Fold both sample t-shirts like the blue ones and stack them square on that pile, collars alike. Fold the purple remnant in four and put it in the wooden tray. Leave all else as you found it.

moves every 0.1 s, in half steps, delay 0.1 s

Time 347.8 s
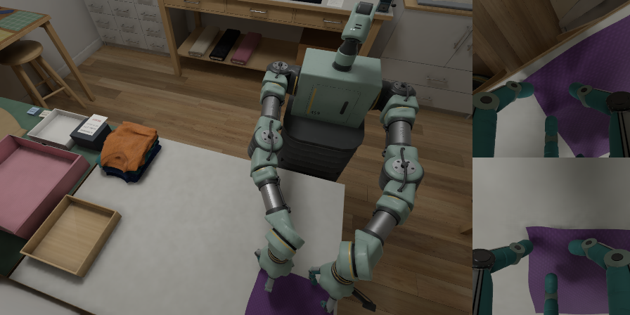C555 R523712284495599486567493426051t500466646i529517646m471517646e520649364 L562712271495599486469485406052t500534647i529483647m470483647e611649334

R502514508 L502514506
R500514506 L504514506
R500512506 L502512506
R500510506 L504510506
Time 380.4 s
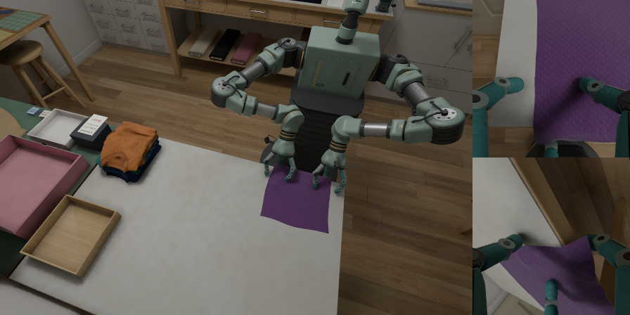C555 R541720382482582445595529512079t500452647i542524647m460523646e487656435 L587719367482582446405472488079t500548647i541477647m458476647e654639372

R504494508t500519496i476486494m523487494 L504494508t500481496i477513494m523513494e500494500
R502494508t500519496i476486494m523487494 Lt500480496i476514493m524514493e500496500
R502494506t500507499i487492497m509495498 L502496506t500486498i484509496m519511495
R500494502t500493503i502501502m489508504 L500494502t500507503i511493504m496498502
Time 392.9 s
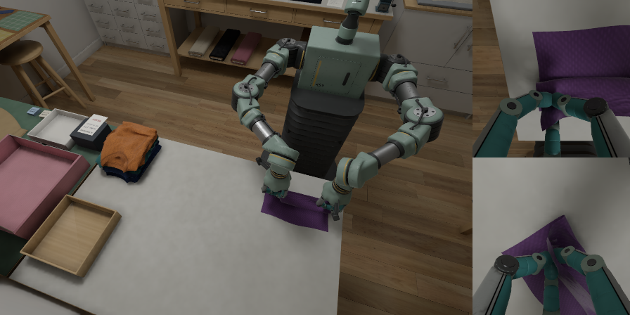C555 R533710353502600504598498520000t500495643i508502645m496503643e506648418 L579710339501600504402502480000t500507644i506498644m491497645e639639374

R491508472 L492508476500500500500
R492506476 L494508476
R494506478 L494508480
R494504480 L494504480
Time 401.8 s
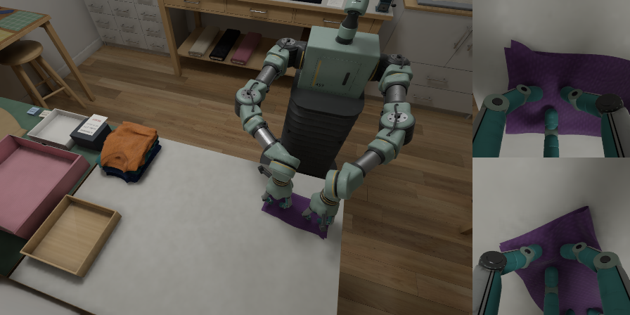C555 R536716349503600499598497521028t500478646i519511647m481511646e509653416 L569716333497600501402497479027t500522647i519490646m481489647e625647377

R528500509500496500500 L530498515500494500500i500499501
R530500509500494500500 L534498515
R532500511 L534498517500496500500
R534500511500494500500 L536498517500496500500
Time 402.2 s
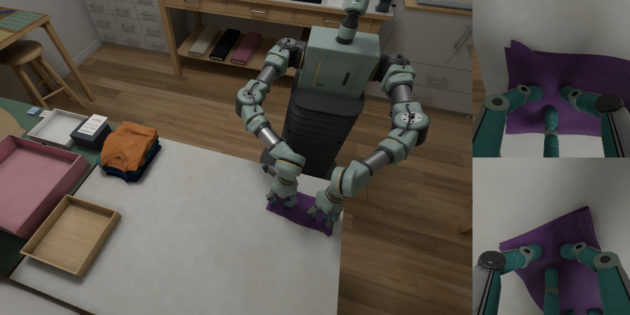C555 R541716350503600499597497524028t500478646i519511647m481511646e510653416 L574716335497600501403497476027t500522647i519490647m481489647e633645375

R536500511t500500501 L536498517500494500500
R536500511500494500500 L536498517500494500500
R536500511502494498500 L536498517500494500500i501498500
R534500511502494498500 L534498517
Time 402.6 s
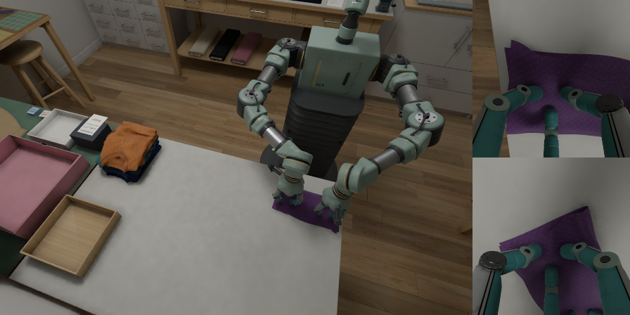C555 R546716352503600499596498527028t500478647i519511647m481511646e511653415 L580716338497600501404497473027t500522647i519490647m481489647e641643373

R532500511 L534498517500496500500
R532500511500496500500e514498492 L532498515500496500500
R530500511500496500500e516498492 L530498515500494500500
R528500509500494500500t500501500e516500492 L528498515i501499501
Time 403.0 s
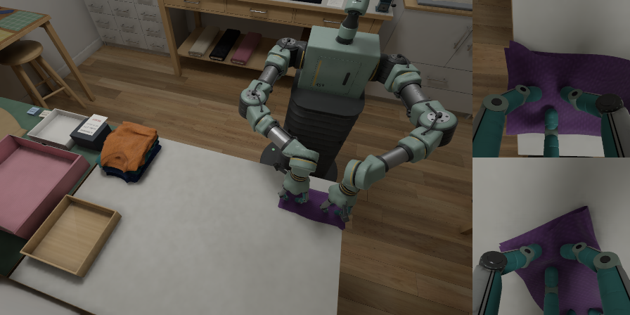C555 R552716353503600499595497530028t500478647i519511647m481511646e513652414 L586716340497600500405497471028t500522647i519489646m481489647e649641372

R526500509e512506494 L528498513500496500500i501500500
R522500508500496498500e510506494 L524498512502496500500
R520500508 L520498510
Li499500500
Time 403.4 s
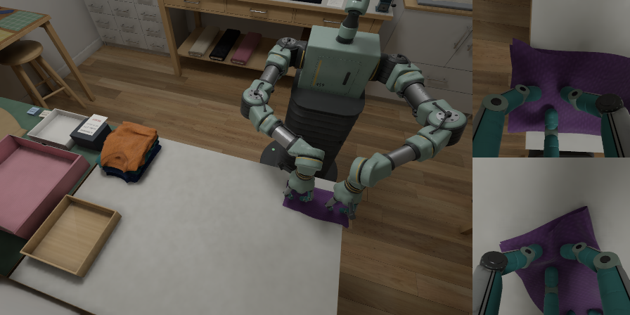C555 R556716354503600499595497532027t500479647i519511647m481511646e514652413 L591716342497600501405497468028t500522647i520488646m481489647e655640372

hold
Rt500499499 L502498502
hold
Rt500499500
Li500500501
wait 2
L498498502i501500500
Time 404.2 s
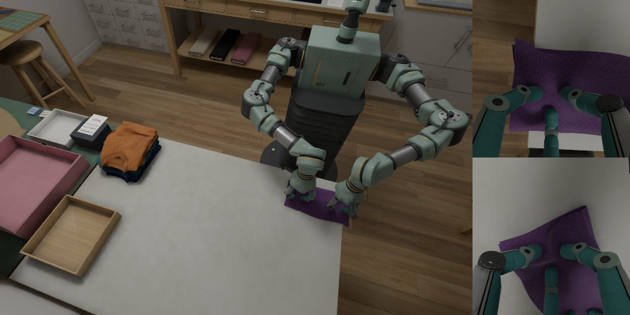C555 R557716355503600499595497532028t500478646i519511647m481511646e515652413 L592716343497600501405497467027t500522647i518489647m481489647e656640371

hold
Li501499500
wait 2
Rt500499501 L502490502t500501500i502499500m498499500
L502480502t500503500i504498500m497498500
L504472500
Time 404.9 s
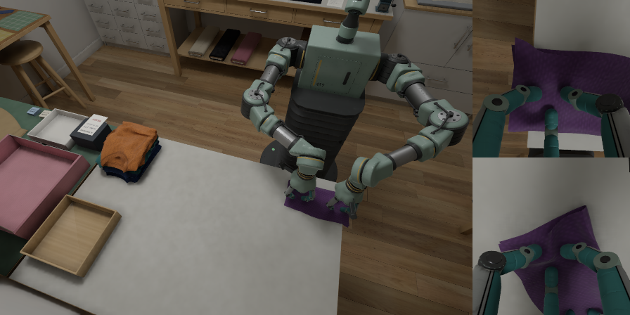C555 R557716355503600499595497532028t500478646i519511647m481511646e515652413 L592716343497600501405497468028t500522647i519489647m481489647e656640371

L504470500t500504500m497498500
L506474500500496504500i502499500
L508480500502492508500t500504500i503499500m497498500
L510484500506488510500i503499500m497498500
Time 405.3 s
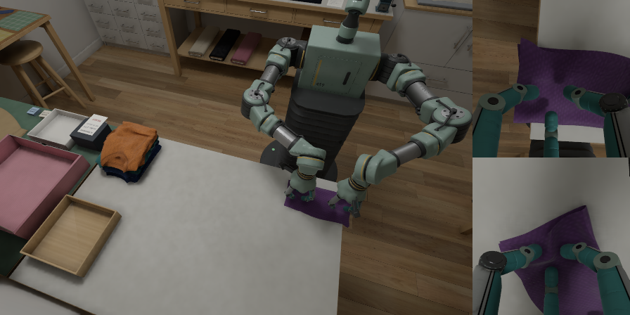C555 R557716355503600499595497532028t500478647i519511647m481511646e515651413 L592712342496600501406497467036t500526647i523487647m478487647e657638372

L512486500508486512500t500503500i503498500m497498500
L514488500508486514500t500503500i503498500m497498500
L516490502506484514500t500503500i503498500m497498500
L516490502508484514500t500504500i503498500m496498500
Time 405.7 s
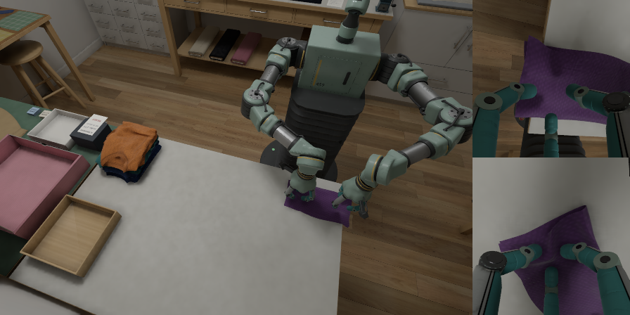C555 R557716355503600499595497532028t500478647i519511647m481511646e515651413 L594709342489599504409491460044t500530647i526485647m474485647e663638372

L516490502508484514500i503498500
L516492500508484516500t500505500i504498500m496498500
L516494500508484516500i503498500
L514498500508484516500t500505500i505497500m495497500
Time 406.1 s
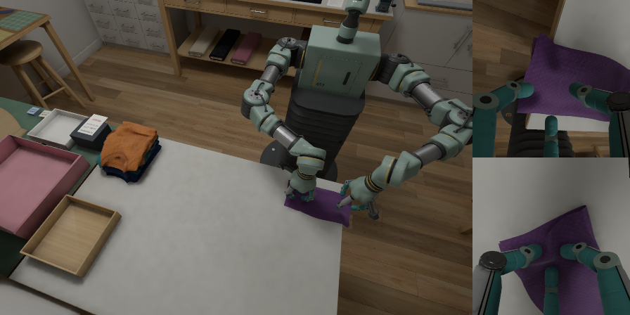C555 R557716355503600499595497532028t500478647i519511647m481511646e515651413 L597708342479598508414486450053t500535647i530483647m470483647e670641372

L512500498508486516500i503498500m497498500
L512502498510488518500t500505500i505497500m495497500
L512504496510490518500t500503500i503498500m497498500
L512508494510490518500t500506500i505497500m494497500
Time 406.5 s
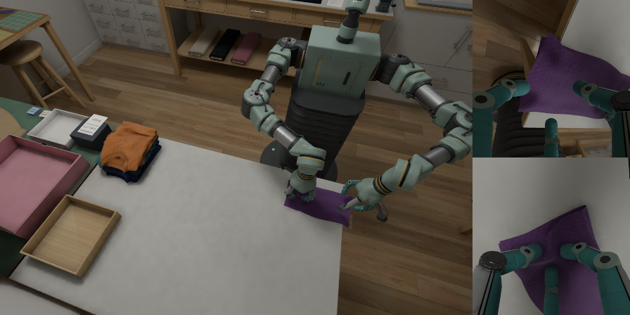C555 R557716355503600499595497532028t500478647i519511647m481511646e515651413 L599708341469594510421480442063t500540647i534480647m466480647e677645373

L510512494510490516500t500503500i503498500m497498500
L508514494510490516500t500506500i506497500m494497500
L506514496510490516500t500503500i503498500m497498500
L504516498508492516500t500505500i505497500m495497500
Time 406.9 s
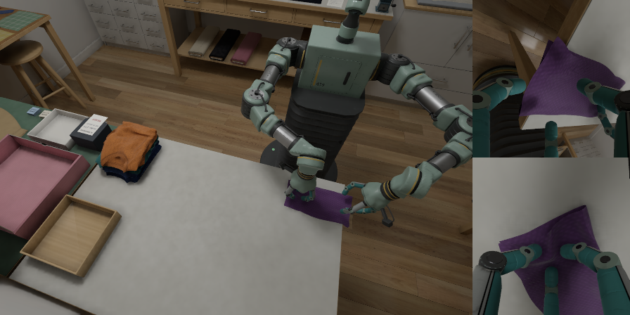C555 R557716355503600499595497532028t500478647i519511647m481511646e515651413 L600710340458590515427477436074t500545647i539478647m461478647e681650374

L502518502508494514500
L498520502506496512500t500504500i503498500m497498500
L494524504504498510500t500503500i502499500m498499500
L492526504502500508500
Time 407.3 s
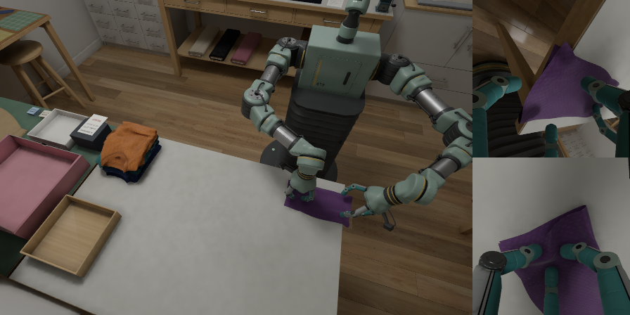C555 R557716355503600499595497532028t500478647i519511647m481511646e515651413 L601714340450585517432474431084t500550647i543475647m457475647e684655375

L492524506502500508500
L494514504
L496506504
hold
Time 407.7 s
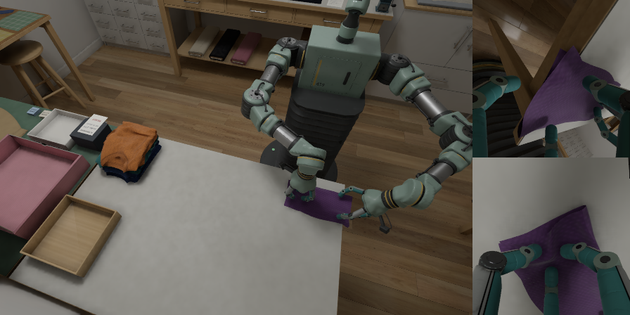C555 R557716355503600499595497532028t500478647i519511647m481511646e515651413 L600718340446582518434472431087t500552647i544474647m456474647e685660375

Rt500500501
Rt500500501
Rt500499500
Rt500500499
L498496502
hold
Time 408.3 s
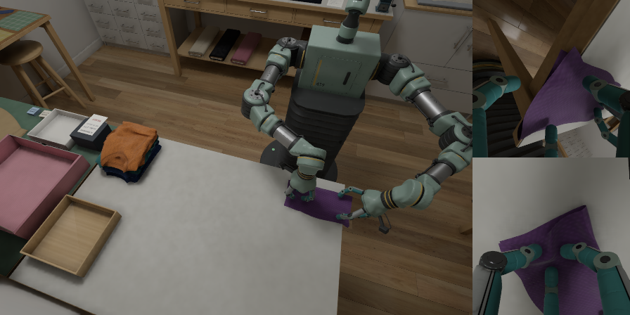C555 R557716355503600499595497532028t500478647i519511647m481511646e515651413 L599719340446582518434472431087t500552647i544474647m456474647e685660375

hold
Rt500499501 L494496504
L488498506
L480498510
L478498512
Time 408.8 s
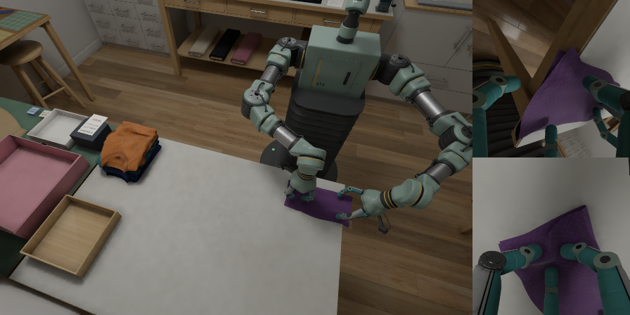C555 R557716355503600499595497532028t500478646i519511647m481511646e515652413 L598718340446582518434472431087t500552647i544474647m456474647e684660375

L476498512
L476500510
L478500510
L482498508
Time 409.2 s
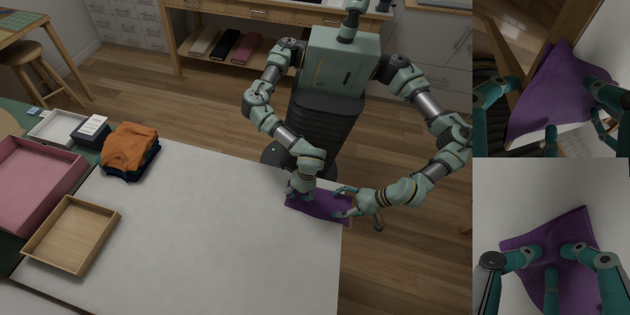C555 R557716355503600499595497532028t500478647i519511647m481511646e515652413 L595719342446582518434472431087t500552647i544474647m456474647e682660374

Lt500495499i494504499m506504499
L498496504t500497500i497502500m503502500
L504496502t500493499i492505499m508504499
L506494500t500484498i481510496m518510496
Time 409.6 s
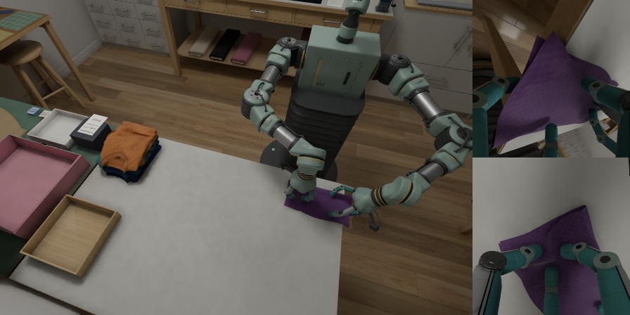C555 R557716355503600499595497532028t500478647i519511647m481511646e515651413 L592719342446582518434472431080t500549646i541477646m459477646e681660374

L506494500t500498500i498501500m502501500
L504494500t500497500i495503500m504502500
L502494502t500503501i504498502m494497502
L504496502t500497501i500500501m499500501
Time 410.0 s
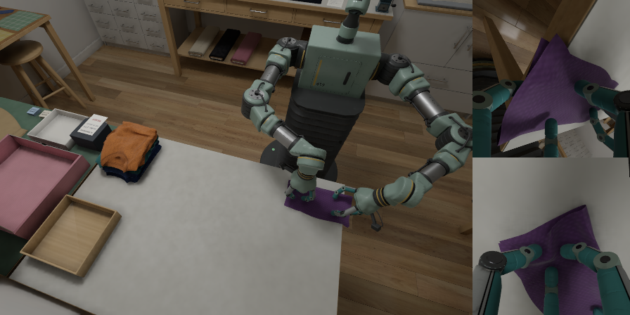C555 R557716355503600499595497532028t500478647i519511647m481511646e515651413 L594718342446582518434472431064t500542646i534480646m467481646e681660374

L506496502t500496500i495503500m505503500
L506496502t500493499i490506498m510506498
L504496500t500497500i498501500m502501500
L504494500t500493499i493504498m507504498
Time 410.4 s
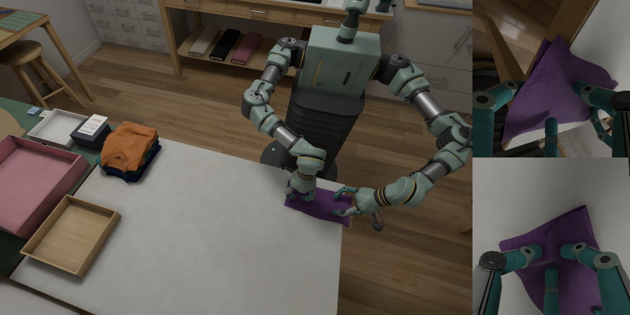C555 R557716355503600499595497532028t500478647i519511647m481511646e515651413 L595718342446582518434472431055t500537646i530483646m470483646e682660374

L504494500m505503499
L504494502t500494499i492504498m507504498
L504496502t500496500m504502500
L504496502t500497500i496502500
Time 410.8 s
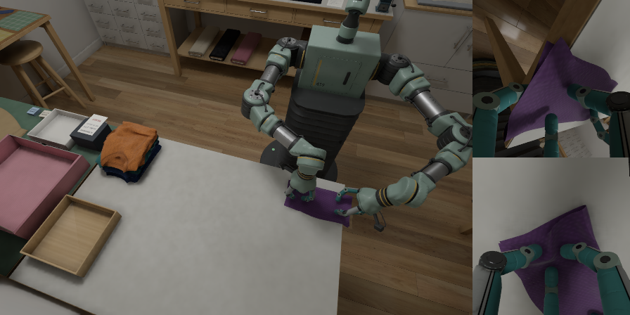C555 R557716355503600499595497532028t500478647i519511647m481511646e515651413 L595718341446582518434472431041t500530645i524486645m476487644e683660374

L504496502t500497500i496502500m503501500
L506494502t500497500i496502500m503502500
L506494502t500497500i496502500m503502500
L506494500t500497500i497502500m503502500
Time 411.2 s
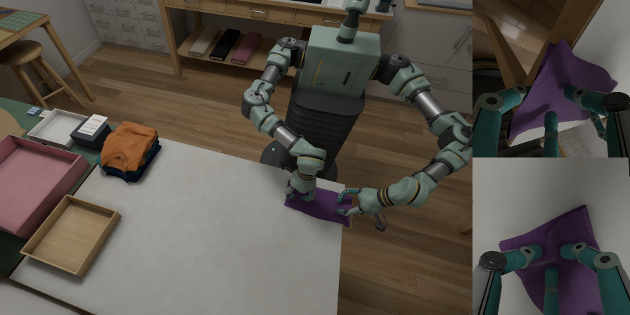C555 R557716355503600499595497532028t500478647i519511647m481511646e515651413 L596717341446582518434472431033t500526645i521488645m480488644e683659374

L504496500t500496499i496503499m504502499
L504496500t500495499i495503498m505503498
Rt500499501 L504496502t500494499i494504498m506503498
L506496502t500501502i502499503m498499503
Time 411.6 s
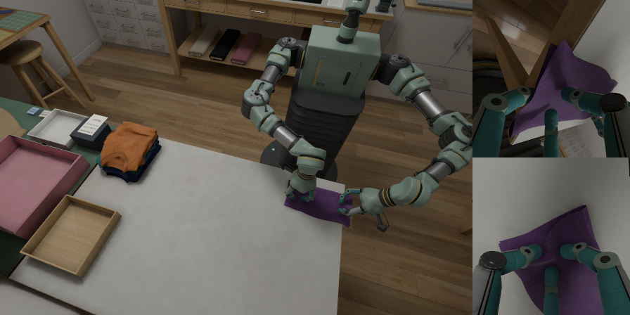C555 R557716355503600499595497532028t500478647i519511647m481511646e515652413 L597717341446582518434472431023t500522645i516490644m484491644e684659375

L506496500t500500502i502499503m498499503
L506494500t500499502i500500503m499500503
L504494500t500496501i497502501m502501501
L504494502t500495500i496502500m503502500
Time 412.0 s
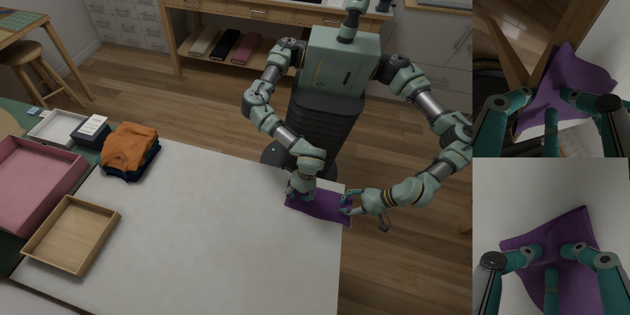C555 R557716355503600499595497532028t500478647i519511647m481511646e515651413 L599717341446582518434472431023t500520646i516491646m484491646e685659375

L504496502t500495500i496502500m504502500
L504496502t500494498i493504497m507504497
Rt500498500 L504494502t500486493i482511489m518510490
Lt500498499i498501499m502501499
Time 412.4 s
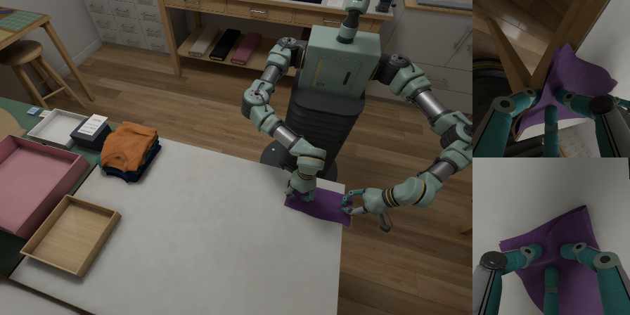C555 R557716355503600499595497532028t500478647i519511647m481511646e515651413 L600716340446582518434472431011t500514646i511493646m488493646e685659375

L500494502t500492496i489506493m511506494
Lt500482490i478512483m521512484
Lt500476484i470517473m529516474
Lt500476484m529516474
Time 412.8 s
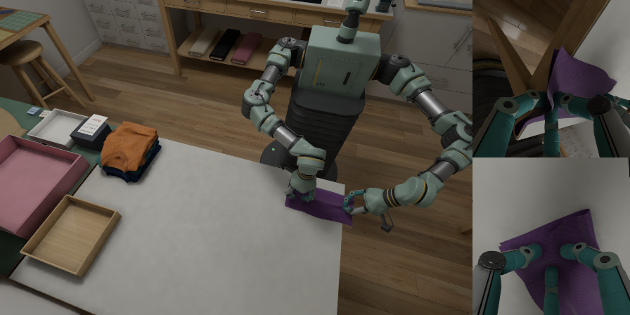C555 R557716355503600499595497532028t500478646i519511647m481511646e515652413 L600716340446582518434472431001t500509644i507496644m493497644e686659375

L500496502t500477484i470518473
hold
Rt500499501
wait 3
L498490504
L496482504498500498500
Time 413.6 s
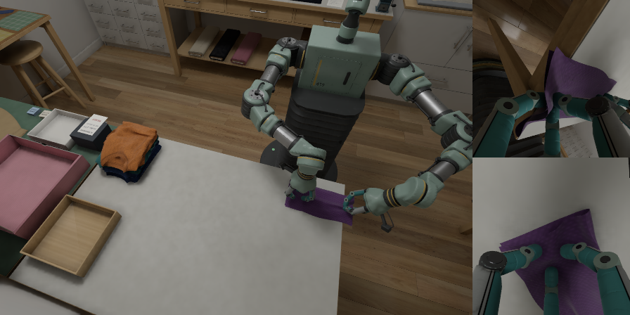C555 R557716355503600499595497532028t500478647i519511647m481511646e515652413 L600716340446582518434472431000t500508644i507495644m493498643e686658375

L492472504
L490468506498500496500
L488466506
L486466508498500496500
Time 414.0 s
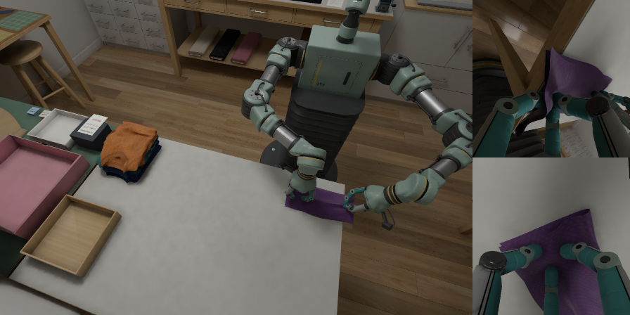C555 R557716355503600499595497532028t500478647i519511647m481511646e515651413 L599711341447583518433472431000t500508644i507495644m493498643e685656375

L482464508498500494500
L478464510498500492500
L474464511498500490500
L470464513496500490500
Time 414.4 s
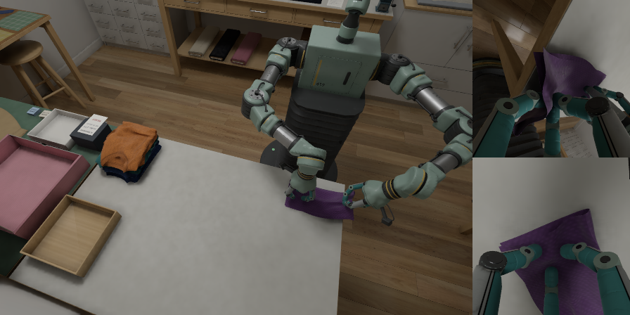C555 R557716355503600499595497532028t500478647i519511647m481511646e515651413 L596705341450585517433474431000t500508644i507495644m493498643e683652374

L466466515496500490500
L466472515496500490500
L464480515498500490500
L464488515498500490500
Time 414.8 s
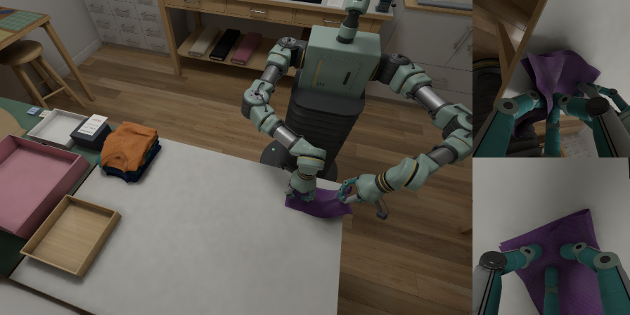C555 R557716355503600499595497532028t500478647i519511647m481511646e515651413 L590701343455588515431476432000t500508644i507495644m493498643e677647373

L464492515496500490500
L466496513496500490500
L468496513496500490500
Rt500498500 L468496513496500490500
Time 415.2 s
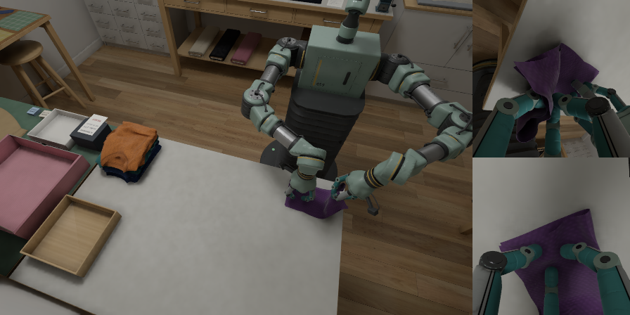C555 R557716355503600499595497532028t500478647i519511647m481511646e515651413 L584700345461591513430479432000t500508644i507495644m493499643e670643372

L472498513496500492500
L476498512498500492500
Rt500498501 L484498508
hold
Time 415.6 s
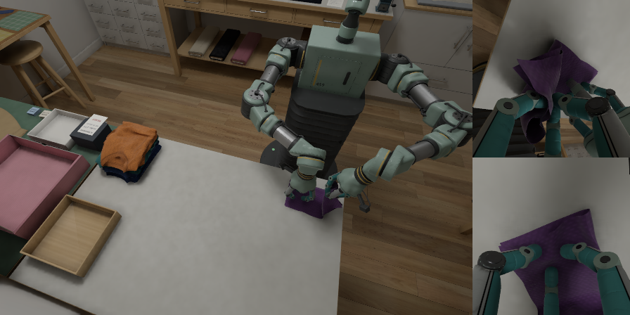C555 R557716355504600499595497532028t500478646i519511647m481511646e515652413 L580700347466593512429482432000t500508644i507495644m493499643e664641372

hold
hold
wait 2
R496486504
R494472504
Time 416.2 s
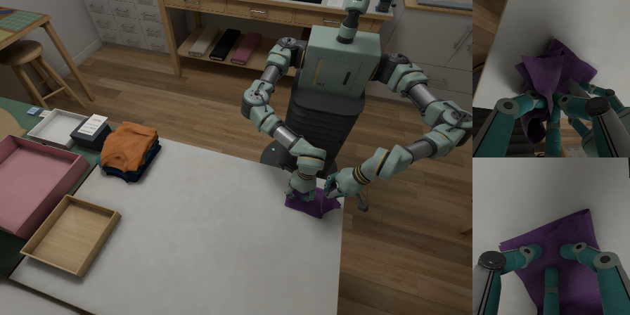C555 R557716355504600499595497533028t500478646i519511647m481511646e515652413 L579700347466593511428482432000t500508644i507495644m493499643e663641371

R488460506t500499501
R484458508498502496500t500501500
R474460513498504494500
R464460517498508490500
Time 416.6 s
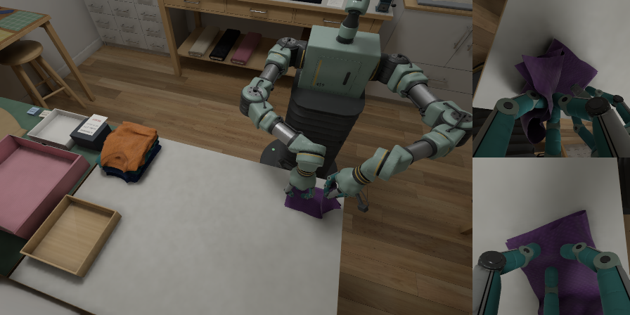C555 R556711355504600499595496532029t500476647i519511647m481511646e513648414 L579700347466593511428482432000t500508644i507495644m493499643e663641371

R454462523498510488500 L494498504498500496500
R445464527496510486500 L490500506496500492500
R437466529496510486500 L484502508494500486500
R431468533496510486500 L482504508494500484500
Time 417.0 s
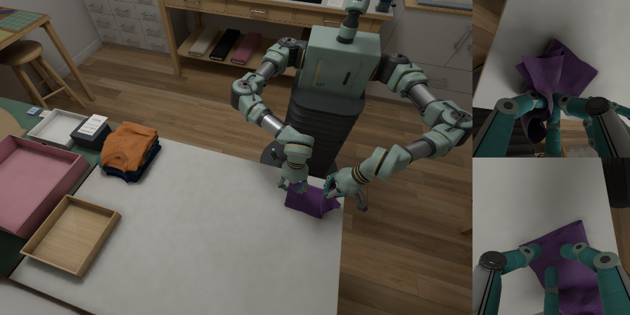C555 R549705358511599497596491527028t500477647i519511647m481511646e504646420 L578700347468594511428483433000t500508644i507495644m493499643e661640371

R431470533498510488500 L478504510494500482500
R433472533498508488500 L478506510494500480500
R435474531498506490500 L478506512494500478500
R437476531498502490500 L476506510494500478500
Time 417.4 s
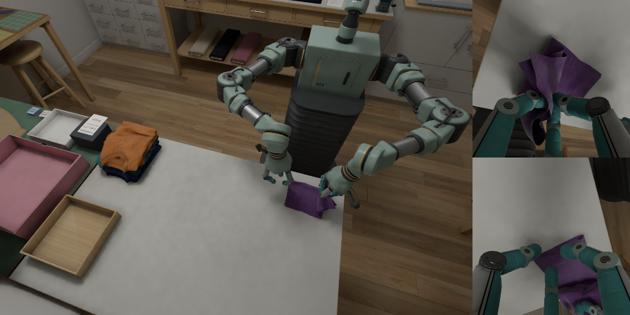C555 R536700364518598494596483522028t500477647i519511647m481511646e492645429 L575701348478597507427488433000t500508644i506495644m493500643e653637372

R439478529498502492500 L476506512492500478500
R441480529498500492500 L474506513492500478500
R443482529498500494500 L474508513492500476500
R447482527498500494500 L474508511492500476500
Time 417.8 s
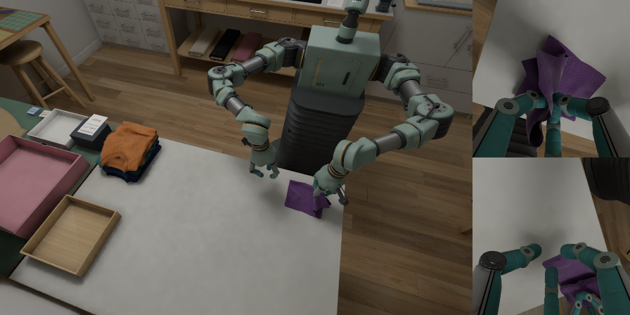C555 R525696369524597492595478521028t500477647i519511647m481511646e484645438 L571703350491600503426495433000t500508644i506495644m493500643e642634374

R450484525498500494500 L474508511491500474500
R454488523498500494500 L474508513491500474500
R460490521 L474510513492500476500
R466492519498500496500 L476510512492500476500
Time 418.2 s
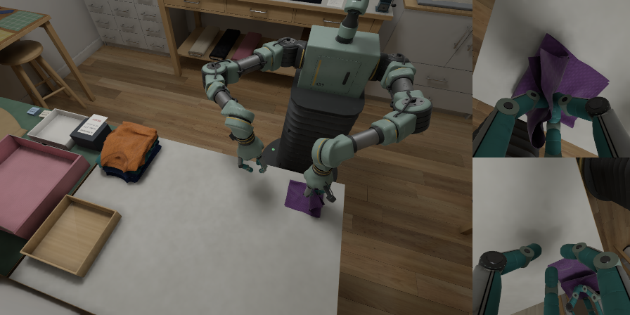C555 R515694373528596491594475521028t500477647i519511647m481511646e479646446 L566705351507600498426504433000t500508644i506495644m493500643e627633378

R478494512 L476510510492500476500
L476510510492500476500
L476510510492502478500
L476510510492502480500
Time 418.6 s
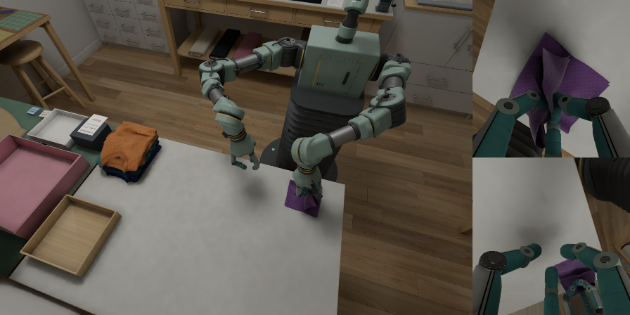C555 R510693375530595490594473521028t500477647i519511647m481511646e476647449 L562707353522597493427512433000t500508644i506495643m493500643e613635385

L478510510492500482500
R504496502 L478510510494500484500e431556549
Re504496492 L480506510494502486500e437564545
L486506510496502488500e445570541
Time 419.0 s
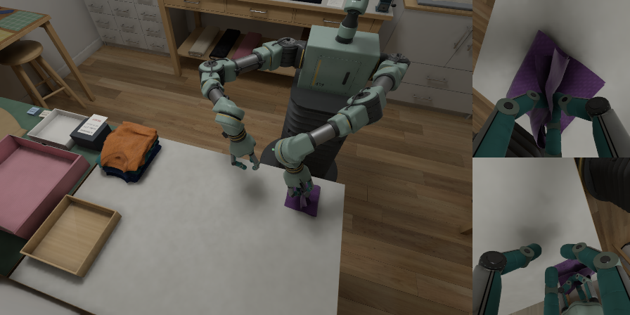C555 R510693375530595490594473521028t500477647i519511647m481511646e476647449 L557709354533594489428517432000t500508644i506495643m493500643e600640393

L496504508496500490500e463552533
hold
hold
hold
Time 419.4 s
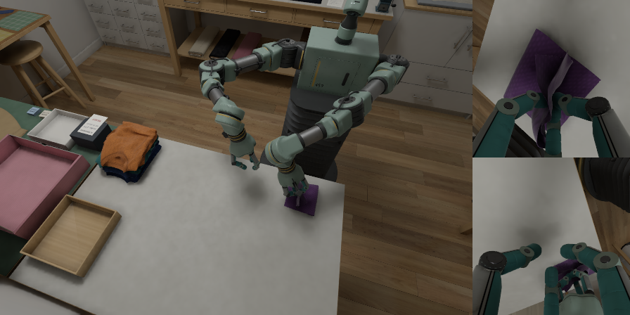C555 R511693375530595490594473521028t500477647i519511647m481511646e477646449 L555710355539591487429520432000t500508644i506495643m493500643e593648398

hold
hold
hold
L504498506502500502500
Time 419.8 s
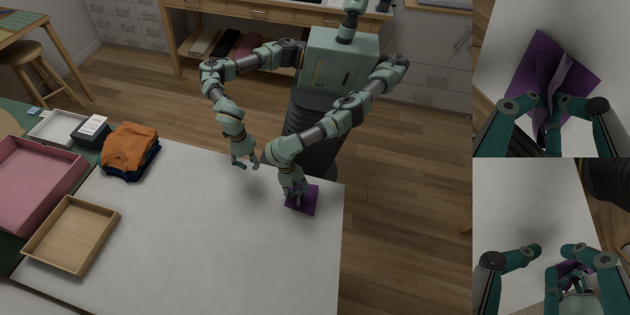C555 R511693375530595490594473521028t500477647i519511647m481511646e476646449 L555710355539591487429520432000t500508644i506495643m493500643e593649398

L502502506502500504500
L502504506502500506500
L502506506502500506500
L502506506502500506500
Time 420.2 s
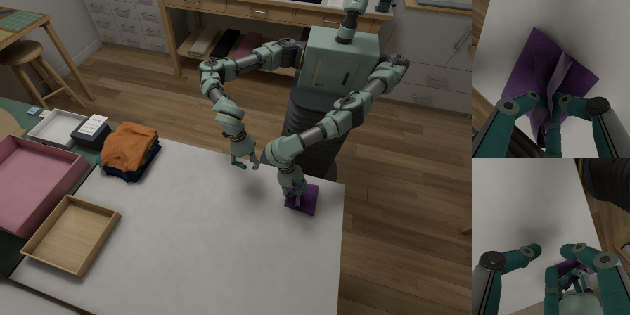C555 R511693375530595490594473521028t500477647i519511647m481511646e476646449 L554711355537592488429520433000t500508644i506495643m493500643e594649397

L502506506502500506500
hold
hold
hold
